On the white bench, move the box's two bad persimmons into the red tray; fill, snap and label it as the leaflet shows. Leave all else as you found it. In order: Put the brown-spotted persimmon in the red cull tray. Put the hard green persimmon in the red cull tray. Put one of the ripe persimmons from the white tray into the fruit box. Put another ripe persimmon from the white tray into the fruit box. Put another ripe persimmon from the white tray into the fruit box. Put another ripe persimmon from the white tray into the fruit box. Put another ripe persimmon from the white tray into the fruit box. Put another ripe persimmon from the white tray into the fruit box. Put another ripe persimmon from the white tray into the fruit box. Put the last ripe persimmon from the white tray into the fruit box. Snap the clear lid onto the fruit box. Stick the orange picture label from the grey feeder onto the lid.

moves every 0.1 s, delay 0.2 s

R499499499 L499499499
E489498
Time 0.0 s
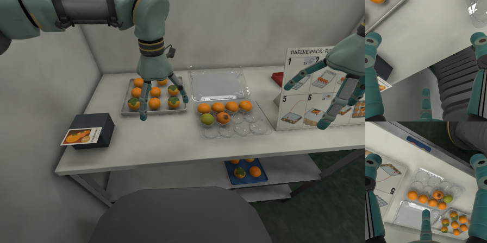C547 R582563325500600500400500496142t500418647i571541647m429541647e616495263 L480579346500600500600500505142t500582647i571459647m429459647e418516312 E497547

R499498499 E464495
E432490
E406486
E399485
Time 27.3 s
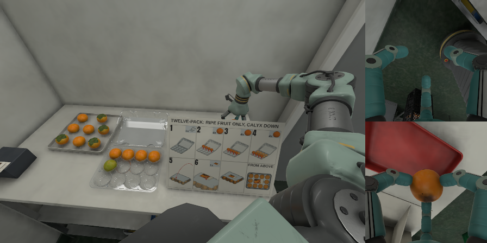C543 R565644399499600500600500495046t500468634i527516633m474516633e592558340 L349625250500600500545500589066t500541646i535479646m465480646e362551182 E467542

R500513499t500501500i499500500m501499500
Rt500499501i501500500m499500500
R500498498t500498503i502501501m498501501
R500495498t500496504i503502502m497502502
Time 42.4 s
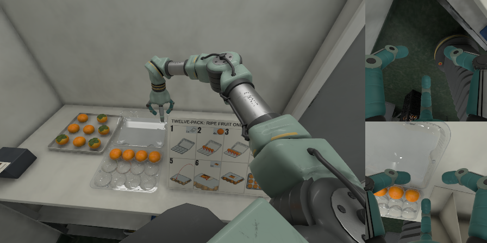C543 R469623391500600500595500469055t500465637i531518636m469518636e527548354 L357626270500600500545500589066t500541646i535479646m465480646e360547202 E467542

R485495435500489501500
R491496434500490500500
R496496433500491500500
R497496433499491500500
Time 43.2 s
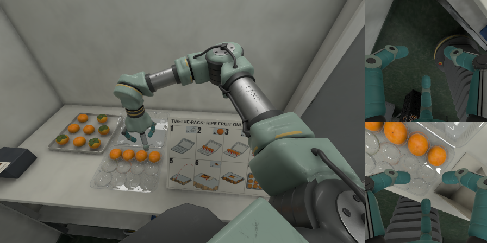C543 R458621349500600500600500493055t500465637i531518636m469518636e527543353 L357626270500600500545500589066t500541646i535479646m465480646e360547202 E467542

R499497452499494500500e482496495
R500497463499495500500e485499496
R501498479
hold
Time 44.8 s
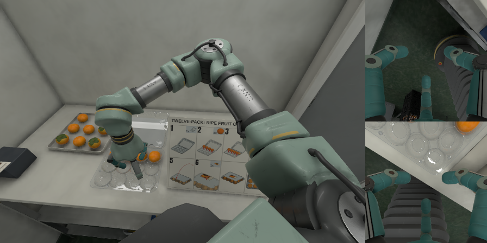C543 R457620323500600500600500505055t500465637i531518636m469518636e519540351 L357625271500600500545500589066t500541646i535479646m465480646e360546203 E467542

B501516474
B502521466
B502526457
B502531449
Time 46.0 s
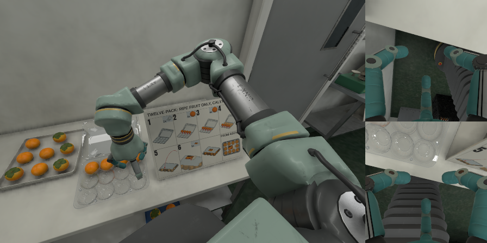C543 R457619323500600500600500505055t500465637i531518636m469518636e518540351 L357625271500600500545500589066t500541646i535479646m465480646e360546203 E467542

B505550417
B505549419
B505548421
B505546425
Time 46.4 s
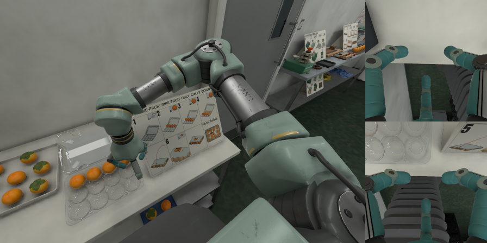C543 R457620324500600500600500505055t500465637i531518636m469518636e520540350 L357625271500600500545500589066t500541646i535479646m465480646e357546206 E467542

B505543429
B504540434
B503536440
B502532447
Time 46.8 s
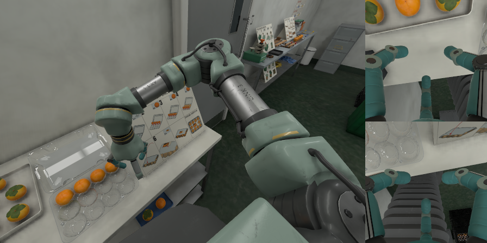C543 R457619324500600500600500505055t500465637i531518636m469518636e519540352 L357625271500600500545500589066t500541646i535479646m465480646e360546203 E467542

B502528454
B502523462
B501518471
B500512480
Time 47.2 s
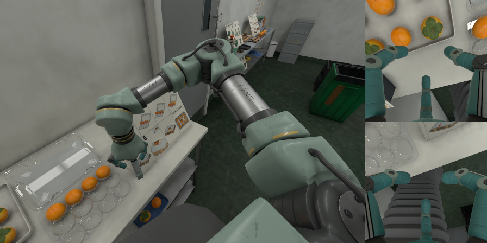C543 R457620324500600500600500505055t500465637i531518636m469518636e520540352 L358625271500600500545500589066t500541646i535479646m465480646e361546203 E467542

B500507488
hold
hold
hold
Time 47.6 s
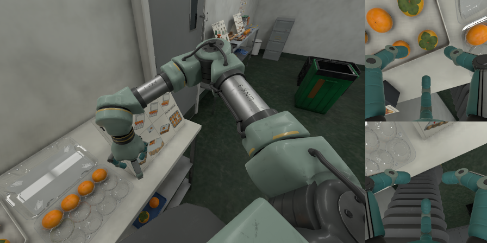C543 R457620323500600500600500505055t500465637i531518636m469518636e520540352 L358625271500600500545500589066t500541646i535479646m465480646e361546203 E467542

hold
hold
E501500
E513500
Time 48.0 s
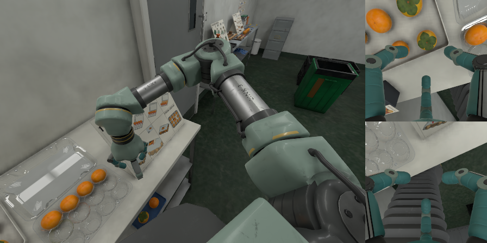C543 R457619323500600500600500505055t500465637i531518636m469518636e519540351 L357625271500600500545500589066t500541646i535479646m465480646e360546202 E467542

E538502
E571503
E603505
E629507
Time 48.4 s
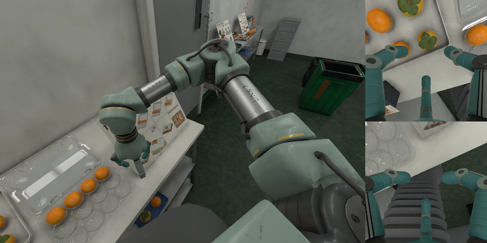C543 R462619325500600500600500500055t500465637i531518636m469518636e525540350 L359625278500600500550500587066t500541646i535479646m465480646e359546210 E470542

E646508
E652508
E646507
E629506
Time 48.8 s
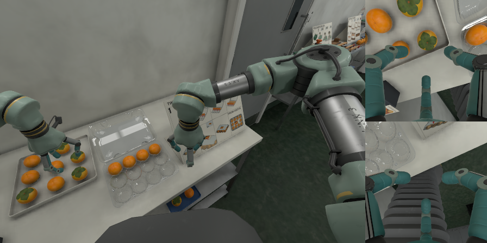C544 R511619331500600500588500452055t500465637i531518636m469518636e578540323 L398625338500600500585500553066t500541646i535479646m465480646e365546279 E498544

E602505
E567504
hold
hold
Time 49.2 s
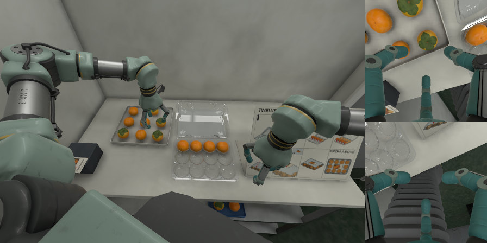C546 R563618308500600500547500412055t500465637i531518636m469518636e615539265 L473624376500600500600500497066t500541646i535479646m465480646e413545344 E532545

hold
hold
hold
hold
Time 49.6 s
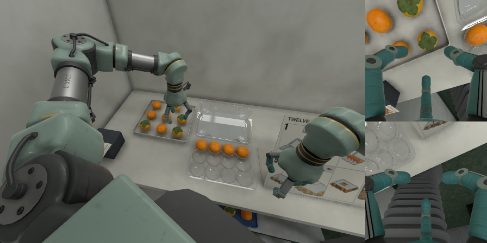C546 R572618300500600500536500407055t500465637i531518636m469518636e618539250 L491624378500600500599500485066t500541646i535479646m465480646e427545354 E539546

Ri500500501m500500501 L500500498
R500498499503499501500t500498503i502501503m498501503 L501510498
R501497499505498502500 L501523497
R501497499507497503500t500498502 L502537497
R501497499507496504500 L502545497t500497500i497502500m502501500
R501497500508496504500 L502546497i496502499m504502499
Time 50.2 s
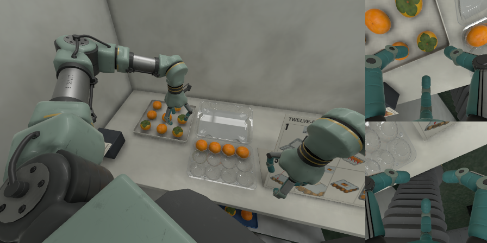C546 R572618300498600504537504407059t500463639i533519639m467519639e620540248 L491629378500600500599500485066t500541646i535479646m465480646e428548354 E539546

R501496500509496504500 L501541498i498501500m502501500
R501496500510496505500 L500532498t500497500i497502500m504502500
R501496500511495505500 L500523498t500497500m502501501
R501496500511495506500 L500512498t500495500i496502500m504502500
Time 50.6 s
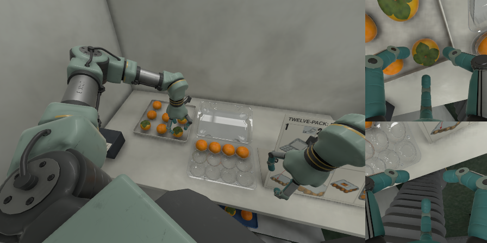C546 R572617301494599512541513410060t500462639i533519639m467519639e622541244 L491644377500600500599500485060t500538646i533481646m467481646e431554356 E539546

R501496500511494506500 Lt500495500i496502500m504502500
R501496500511494506500 L500500498t500495500i501500500m504503500
R501496500512495506500 Lt500501500m504503500
R502496500512495506500 Lt500498499i497502499m502502499
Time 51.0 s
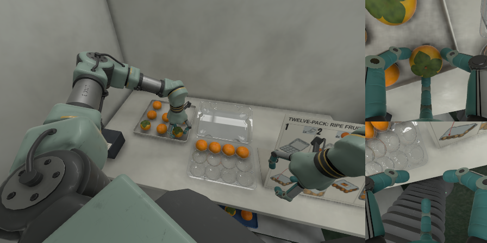C546 R572616302486596524545527415060t500462639i533519639m467519639e626545236 L491650377500600500599500485053t500534647i530482646m470483646e432558356 E539546

R502497500512495505500 Lt500495498i491505498m506504498
R502496501512495505500 Lt500493498i492505498
R501496500512495506500
R501496500511494506500 L500498499
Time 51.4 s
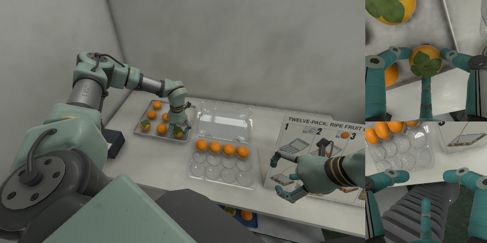C546 R573615303478591536548542423060t500462639i533519639m467519639e630550228 L491650377500600500599500485051t500534646i530483646m472484646e432558356 E539546

R501497500511494506500 L500496499m506503498
R501496501512495506500 L500487499
R501497501512495506500 L500475499
R501496501512495505500 L502459497499500499500
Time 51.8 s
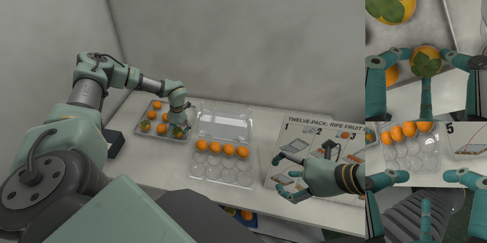C546 R573614304469583546549555433060t500462639i533519639m467519639e632555220 L491650377500600500599500485050t500533646i530483646m472484646e432558356 E539546

R501497500511495505500 L506448494498499497500
R501497500512495506500 L514447486494499493500
R501496501512495506500 L523454479489499489500
R501496501512494506500 L530467474486499486500e501494500
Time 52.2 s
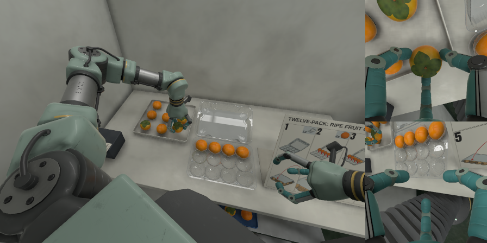C546 R573613305461574555549567444060t500462639i533519639m467519639e633560213 L492639377501600499599498485050t500533646i530483646m473484646e429553355 E539546

R501497501511494506500 L534477473485498484500
R501497501511494506500 L534484472484498484500
R501497501512495506500 L534487471484498484500
R500497501512495505500 L534488471484498483500
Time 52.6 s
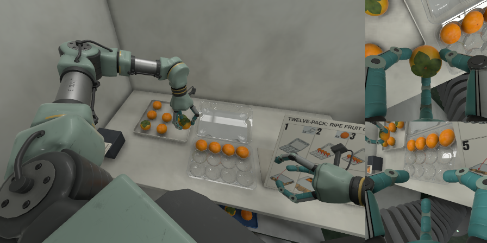C546 R573612306452563561547577458060t500462639i533519639m467519639e634565208 L502626369517598485598482488049t500532646i530483646m473484646e428550355 E539546

R500497501512495505500 L534488471484498483500
R500497501511495506500 L534488470484498483500
R500496501512494506500 L534489470484498483500
R501496502512494506500 L534489470484498483500
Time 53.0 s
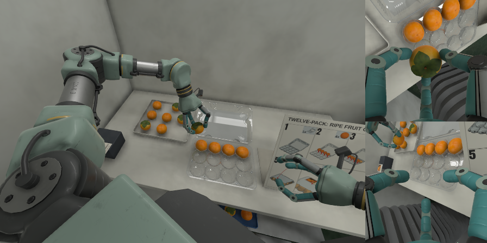C546 R573611307443549566544586474060t500462639i533519639m467519639e633573202 L516621357538586466591459497049t500532646i530483646m473484646e429556355 E539546

R501496502512495505500 L534489471484498483500
R500497502512495506500 L534489471484497483500m505504498
R500497502512495506500 L534489471484497483500
R500497501512494506500 L534489470484498483500e513525501
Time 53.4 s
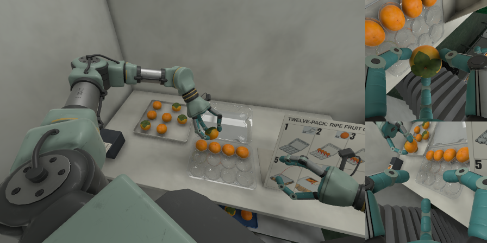C546 R573609308436537568539591487060t500462639i533519639m467519639e631580200 L527618348552571453583444507049t500532646i530483646m473484646e430561356 E539546

R500496501512495505500 L535489470484498483500
R500496502512495505500 L535489470485498483500
R501496502511495505500 L534490470485498483500
R500497502510495505500 L534490470485498483500
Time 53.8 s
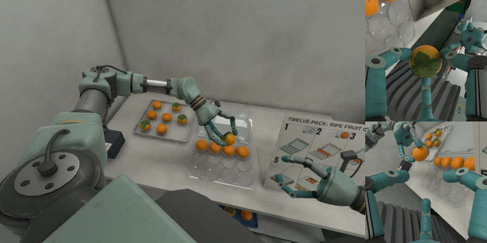C546 R574608309430523567533594503060t500462639i533519639m467519639e627591199 L540613338566549443570431521049t500532646i530483646m473484646e434569356 E539546

R500497501509496504500 L534490471484497483500
R499498501508496504500 L531490473485497485500i495505499m504504499
R500498501507497504500 L527492476487498487500
R500498501507497504500 L523493479490498489500
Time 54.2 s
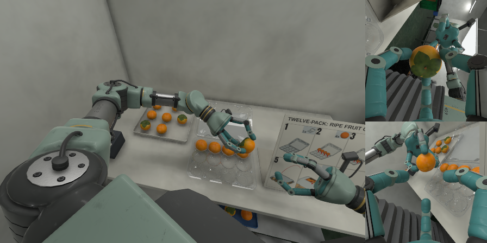C546 R574607310425510565527595516060t500462639i533519639m467519639e623599201 L553609327575524438554424536049t500532646i530483646m473484646e440582354 E539546

R500497500506497503500 L519494482492499490500
R499498500504498502500 L512495488494499493500
hold
hold
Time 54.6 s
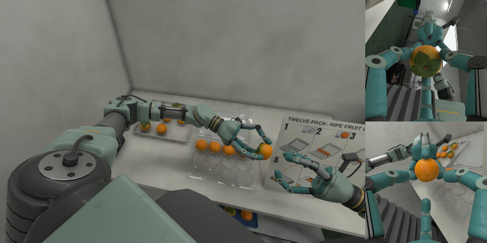C546 R574607310422501563522594525060t500462639i533519639m467519639e621603202 L562607320578504438542423548049t500532646i530484646m472484646e446594351 E539546

hold
hold
hold
hold
